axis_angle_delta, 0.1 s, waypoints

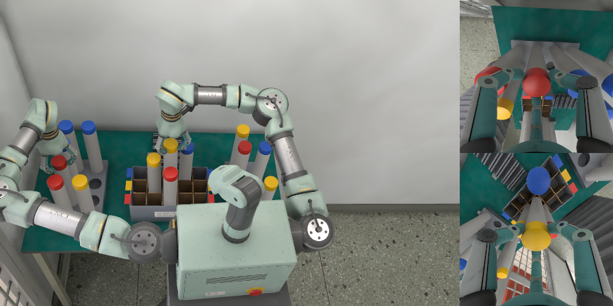R 433 138 1119, 0 0 -100, -97 -25 0, 41, tips 0 -29 146, 25 14 146, -25 14 146. L 436 498 1039, 0 0 -100, 87 49 0, 49, tips 0 32 147, 28 -16 147, -28 -16 147. Base. Camera -426 190 2264, 57 -17 -80, -12 -99 12

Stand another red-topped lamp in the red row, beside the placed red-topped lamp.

right position: 0.0 0.0 -6.6; gripper: 2.7; thumb: 0.0 2.0 -0.8; index: -2.5 -1.6 -1.4; middle: 2.5 -1.4 -1.4
left position: 0.1 0.0 -0.3; rotation: 0.71 -0.68 -0.20 0.4; gripper: 3.0; thumb: 0.0 -0.6 0.0; index: -0.4 0.2 0.0; middle: 0.5 0.2 0.0
base: 0.0 0.0 0.0
